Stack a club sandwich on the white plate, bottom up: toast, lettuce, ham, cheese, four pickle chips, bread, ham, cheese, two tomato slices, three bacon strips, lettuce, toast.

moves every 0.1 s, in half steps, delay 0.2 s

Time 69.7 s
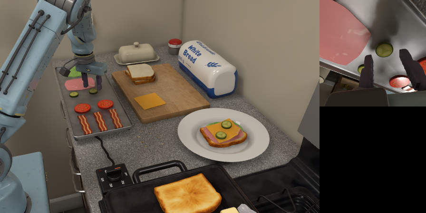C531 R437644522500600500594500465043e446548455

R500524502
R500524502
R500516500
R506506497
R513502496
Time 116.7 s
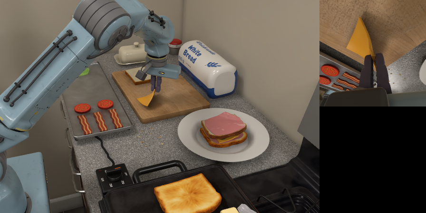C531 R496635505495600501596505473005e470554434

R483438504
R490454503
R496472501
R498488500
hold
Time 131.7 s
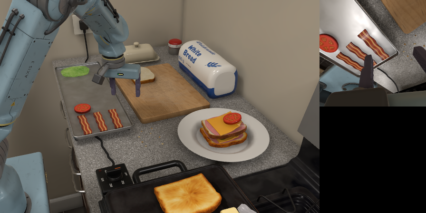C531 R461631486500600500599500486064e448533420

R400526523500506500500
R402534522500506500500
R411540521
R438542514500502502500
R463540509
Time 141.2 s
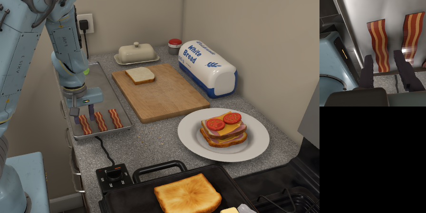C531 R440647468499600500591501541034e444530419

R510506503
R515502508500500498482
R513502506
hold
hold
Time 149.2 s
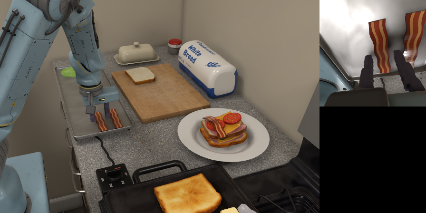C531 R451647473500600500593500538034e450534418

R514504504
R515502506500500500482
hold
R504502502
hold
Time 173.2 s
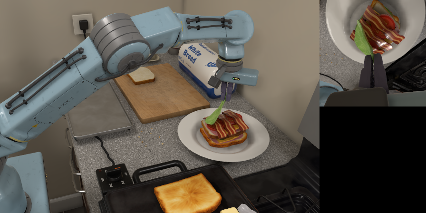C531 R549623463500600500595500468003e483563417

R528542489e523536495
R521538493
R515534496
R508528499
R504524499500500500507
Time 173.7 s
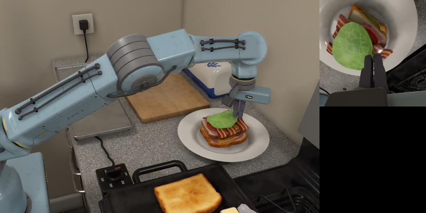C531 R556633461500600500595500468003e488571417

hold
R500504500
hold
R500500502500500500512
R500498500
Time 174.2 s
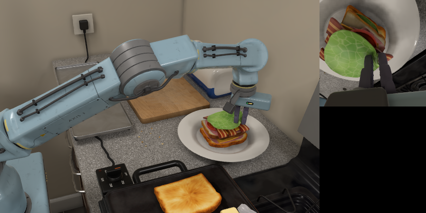C531 R557637461500600500595500468010e490573416

R500496500
hold
hold
hold
hold
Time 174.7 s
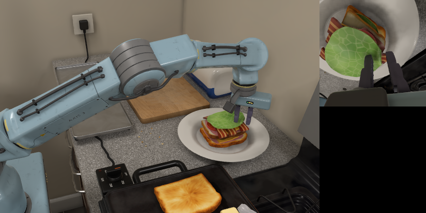C531 R557636461500600500595500468022e490573417

R500486500
R498472498
R491458491500504498500
R483450478498510498500
R465446455495518495500
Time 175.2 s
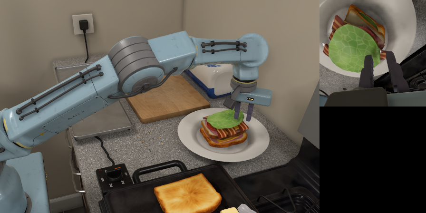C531 R557632461500600500595500468022e489572417

R452454437493524491508
R443460424491528491500
R441470422491528491500
R441478422491528491500e434430451
R438482417491528491500
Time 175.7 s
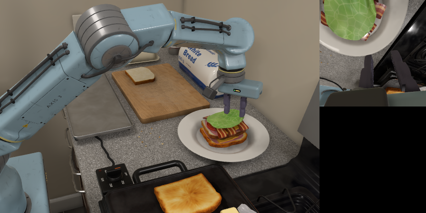C531 R544620443507599493584490447030e473549404

R440488418491528491500
R440492418491528491500
R442496416493528493500
R442500416493528493500
R442506416491528491500
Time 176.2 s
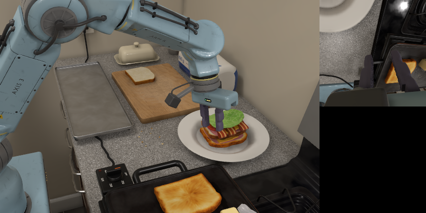C531 R527616421513598483566479428030e454534396

R444512416491528491500
R450522417491526493500
R458532422493522493500
R473536442497512496500
R487536462
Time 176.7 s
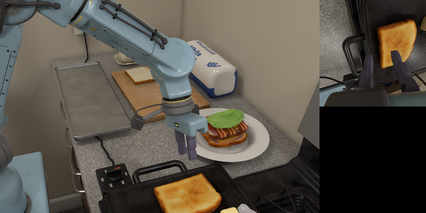C531 R513620400515595473546469417030e441528394

R496524483
hold
hold
hold
R498510498500500500495
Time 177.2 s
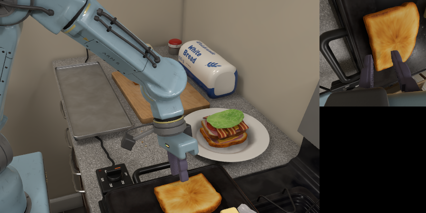C531 R510626393515595471543468416030e440527392

R497520496500502500500
R499526496
R501524496e515510490
R503516494
R505508493
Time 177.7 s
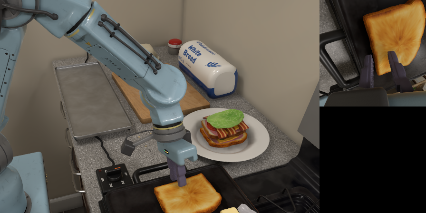C531 R510630392514595471542468415025e442528392

R502504496
R502502498
R500502498500500500488
hold
hold
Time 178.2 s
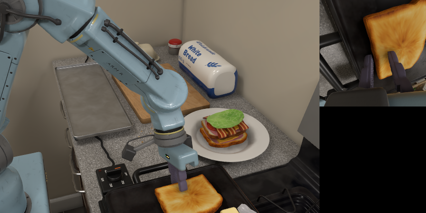C531 R510632391515595471542468415025e444529391

hold
R500502500500500500493
hold
hold
hold
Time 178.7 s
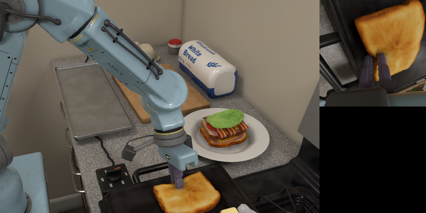C531 R510632391515595471542467415005e444529391

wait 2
R500500500
R500488500
R502474498
R505458491
R508444483
R515432478
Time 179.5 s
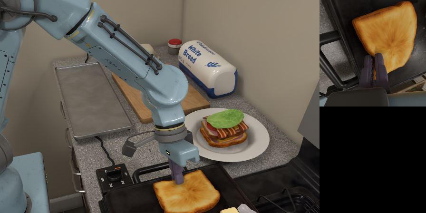C531 R511626390515595471542468415004e441528391

R523424479
R525430495
R524442517
R519456527
R511472522
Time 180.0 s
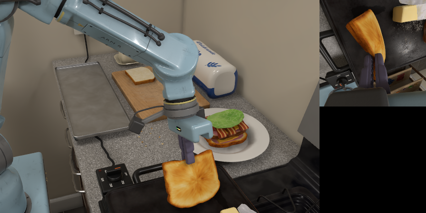C531 R517608388515595471542468415004e436526392

R505486511
hold
hold
hold
hold
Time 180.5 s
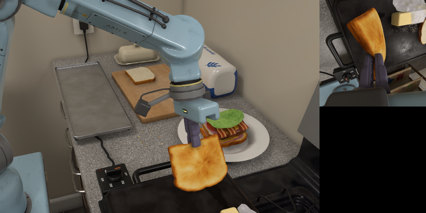C531 R518604391515595471542468415004e436526392

hold
hold
R510498517498500500500
R519498537
R531498560498502500500
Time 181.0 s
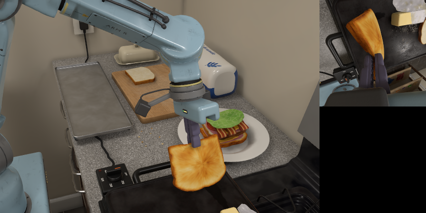C531 R519604393515595471542467415004e437526393

R538496580496504499500
R547496593496504498500
R550498599496504498500e566532533
R548500599496504498500
R548502601496504498500
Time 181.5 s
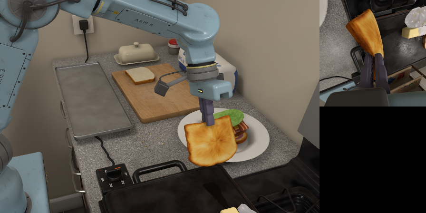C531 R529604411515593468540464415004e447530398

R547504603496504498500
R545506603496504498500
R544510600496506498500
R542516600496506499500
R535522591496504499500
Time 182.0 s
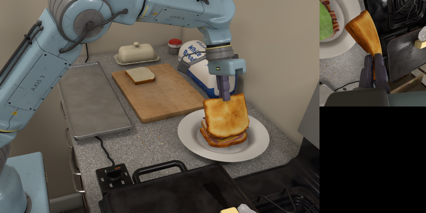C531 R543605441515592463535460415004e467545417

R526528582
R514532564
R506536545
R501536522
R498536514e510512499
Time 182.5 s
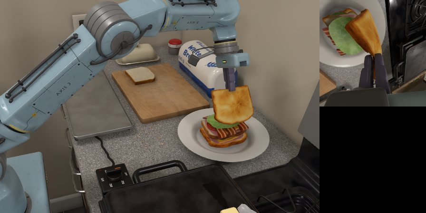C531 R549612461515591461533458416004e475559432

R494534517
R489530525
R486536532
R488542531
R491548525
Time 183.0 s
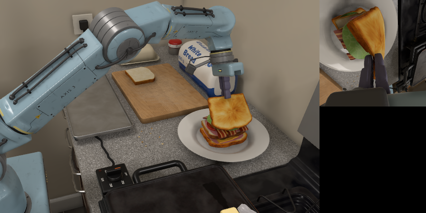C531 R547621467515591461533458416004e477563434

R491550521
R494546513
R499536506500500500510
R500522502
R500510500500500500519
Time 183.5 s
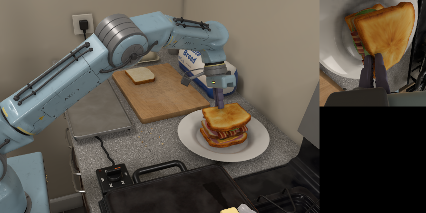C531 R545634472515591461533458416005e479568438

R498500504
R497498506
hold
hold
hold
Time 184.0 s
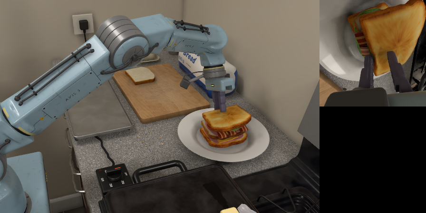C531 R545635473515591461533458416024e479568439

R497488508500500500506
R494476515500500500540
R490462517504500501540
R484452514508500503535
R468440512511500505500
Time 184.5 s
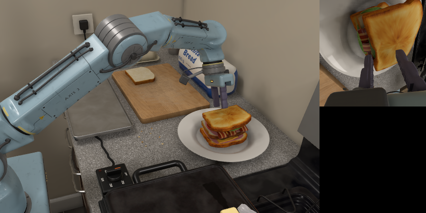C531 R544631476515591462533459415051e478567440

R452434512515500506500e476450467
R438436508517500506500
R431444503519500507500
R425452501519500508500
R426460497517500508500
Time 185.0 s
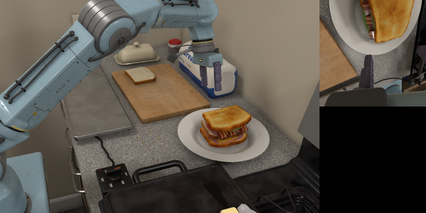C531 R532616478511596473535471411072e472557434

R440470496509500505500
R456480498506500503500
R478492499
R494498497
hold
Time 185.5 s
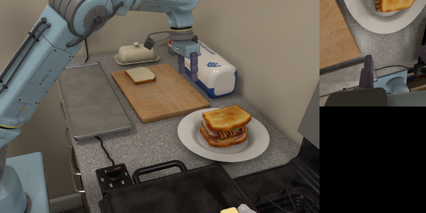C531 R516607477507599484535483408072e462543424

hold
hold
hold
hold
hold
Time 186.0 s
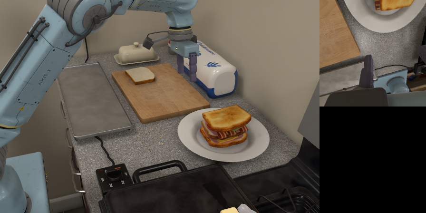C531 R516607477506599484535483408072e462543424

hold
hold
hold
hold
hold
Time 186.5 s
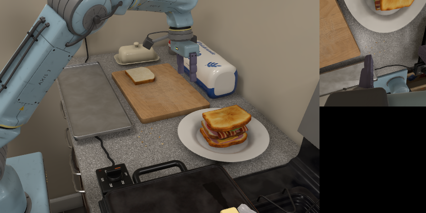C531 R516607477506599484535483408072e462543424

done
